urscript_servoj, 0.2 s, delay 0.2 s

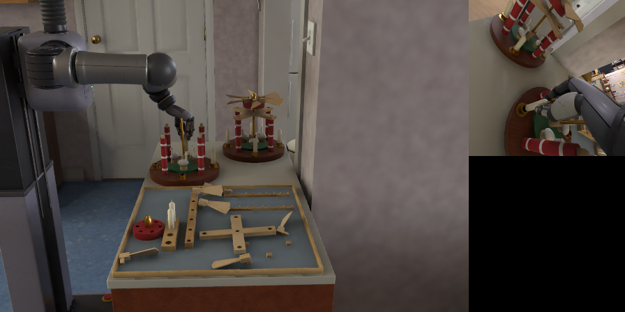R joints 89 0 70 106 -127 -94 127, 393 124 94, 0 -2 -100, 96 -27 1, 2, tips 14 29 105, 13 50 105, 6 38 53, -9 36 47. Torso joints 818. Base. Camera 503 -1403 598, 3 94 -35, 100 -4 -1
servoj([1.5545, -0.0021, 1.2256, 1.8478, -2.2158, -1.6385, 2.2106])
rq_move(249)
set_thumb([0.014, 0.029, 0.105])
set_index([0.013, 0.050, 0.105])
set_middle([0.006, 0.038, 0.053])
set_ring([-0.009, 0.036, 0.047])
set_torso([0.818])
set_base([0.000, 0.000, 0.0000])

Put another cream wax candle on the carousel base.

servoj([1.5503, -0.0020, 1.2208, 1.8471, -2.2233, -1.6305, 2.2154])
rq_move(255)
set_thumb([0.013, 0.036, 0.103])
set_index([0.014, 0.043, 0.103])
set_ring([-0.008, 0.036, 0.048])
set_base([0.000, 0.000, 0.0001])
